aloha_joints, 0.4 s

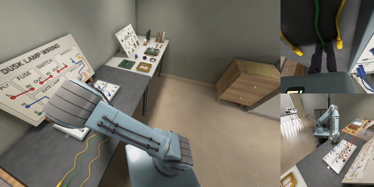R joints -69 44 -29 117 14 27 59, 400 304 20, 16 -13 -98, 62 78 0, 11. Torso joints 493. Base. Camera 15 165 677, 63 -17 -76, -26 -97 0
[-1.201, 0.765, -0.514, 2.043, 0.237, 0.474, 1.036, 0.16, 0.493, 0.000, 0.000, 0.000]

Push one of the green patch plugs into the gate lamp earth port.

[-1.005, 0.663, -0.368, 2.082, 0.354, 0.558, 0.957, 0.00, 0.493, 0.000, 0.000, 0.000]
